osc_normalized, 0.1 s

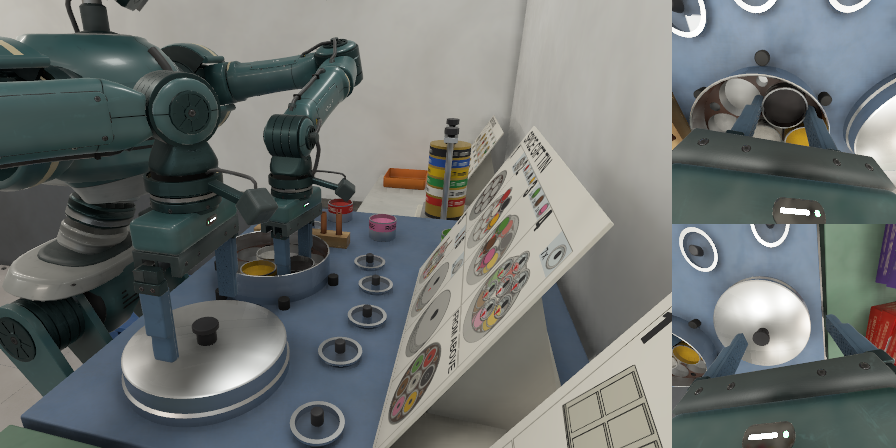R 348 -288 111, -1 0 -100, 0 -100 0, 110. L 356 -25 43, 1 0 -100, -18 -98 0, 56. Base. Camera 587 -636 365, -24 90 -36, 97 26 0

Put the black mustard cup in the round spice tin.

[0.000, 0.000, 0.000, 0.000, 0.000, 0.000, -1.00, 0.000, 0.000, 0.000, 0.000, 0.000, 0.000, -0.30, 0.000, 0.000, 0.000]
